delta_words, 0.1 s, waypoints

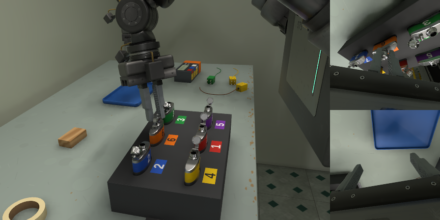R -105 242 925, 0 100 0, 13 0 99, 110. L -31 269 564, 13 97 -22, 87 0 50, 16. Camera 396, -2 42 91, 100 4 0

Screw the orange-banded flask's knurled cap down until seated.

R right 1 away 1 tipaway 0 L right 9 cw 57 close 6
